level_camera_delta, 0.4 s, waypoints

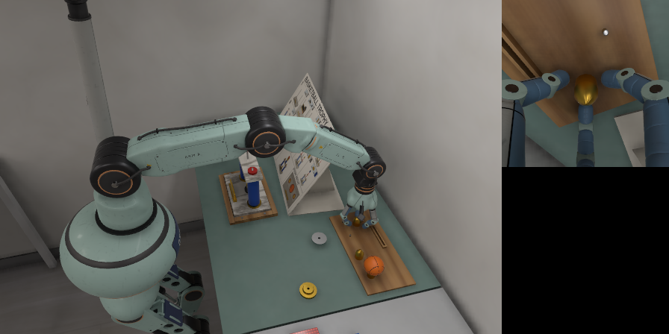R 311 985 825, 0 100 -1, -71 1 71, 40, tips 0 -28 147, 24 14 146, -24 14 147. Base. Camera 1010, -3 66 75, 100 4 0

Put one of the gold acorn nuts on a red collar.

R500500500501500501490t500505500i496498500m504497500 B500500500
